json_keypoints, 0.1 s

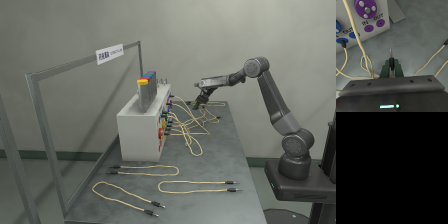R 582 -473 112, 51 -21 -84, -38 -92 0, 13. Base. Camera 547 1106 686, 14 -92 -36, -99 -13 -5
{"arm": {"points": [521.7, -447.7, 212.4, 588.6, -457.9, 112.0, 576.2, -488.1, 112.1]}, "base": [0.0, 0.0, 0.000]}

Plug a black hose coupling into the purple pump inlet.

{"arm": {"points": [547.3, -450.3, 200.3, 615.5, -450.4, 101.1, 612.6, -470.2, 101.2]}, "base": [0.1, 0.0, 0.000]}
